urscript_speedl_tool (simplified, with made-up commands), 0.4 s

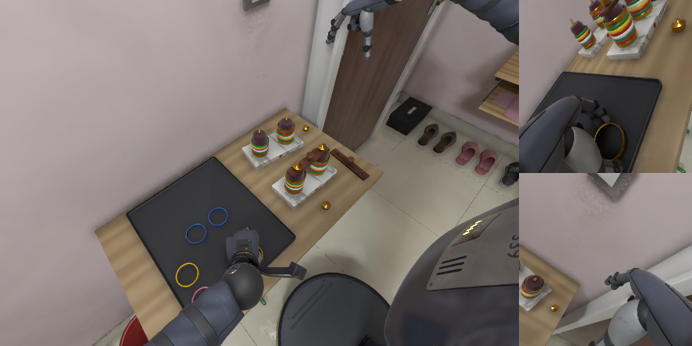R 226 322 630, 0 100 0, -65 0 76, 96, tips 15 -12 123, 24 105 124, 6 106 125, -10 40 66, -22 39 60. L -38 627 178, 0 100 1, 10 1 -100, 58, tips 15 -9 124, 24 -81 125, 7 -83 125, -10 -40 66, -21 -40 60. Base. Camera 645, -3 82 57, 100 3 0

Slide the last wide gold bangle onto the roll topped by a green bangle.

right: speedl(in_tool([0.000, 0.000, 0.000, 0.00, 0.00, 0.00]), a=5)
right: rq_move(0)
right: set_thumb([0.000, 0.000, 0.000])
right: set_index([0.000, 0.000, 0.000])
right: set_middle([0.000, 0.000, 0.000])
right: set_ring([0.000, 0.000, 0.000])
right: set_little([0.000, 0.000, 0.000])
left: speedl(in_tool([-0.001, -0.001, -0.003, 0.00, 0.00, 0.00]), a=5)
left: rq_move(151)
left: set_thumb([0.002, 0.008, 0.001])
left: set_index([0.001, -0.008, 0.001])
left: set_middle([-0.002, -0.011, -0.001])
left: set_ring([0.000, 0.001, -0.006])
left: set_little([0.000, 0.000, -0.005])
set_base([0.000, 0.000, 0.000])
